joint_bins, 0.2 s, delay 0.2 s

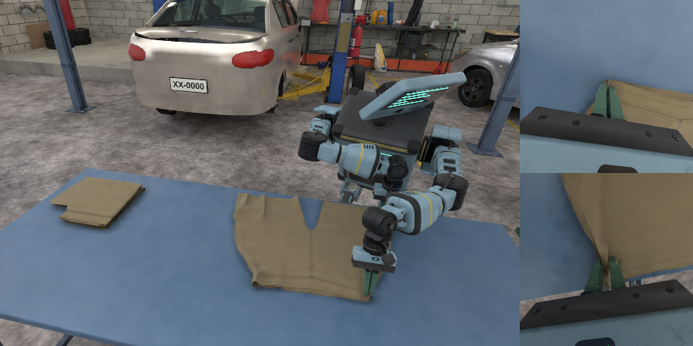R joints 133 -7 -94 101 -82 84 90, 344 117 834, -1 0 -100, 30 -95 0, 13. L joints 127 11 -94 47 76 -77 57, 756 154 843, 36 12 -92, 32 -95 0, 3. Torso joints 289. Base. Camera 1441 173 1588, -75 -42 -51, -50 87 2

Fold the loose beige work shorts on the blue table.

129 128 129 128 128 129 128 11 128 128 128 128 128 127 128 0 128 128 128 128
